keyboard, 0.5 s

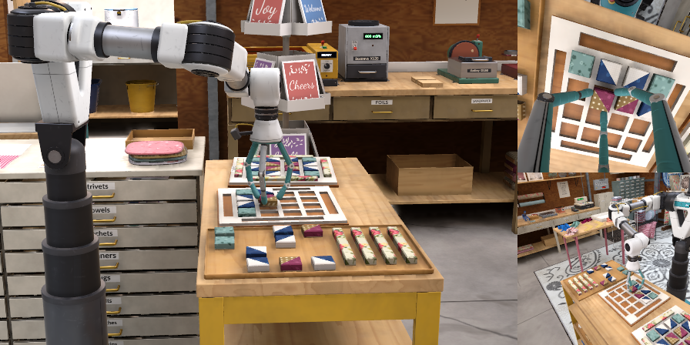R 17 563 1904, 0 100 0, 20 0 98, 49, tips 0 -30 199, 26 15 199, -27 16 199. Base. Camera 605, 0 25 97, 100 1 0

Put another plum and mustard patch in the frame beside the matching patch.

> a1 f8 s1 x14
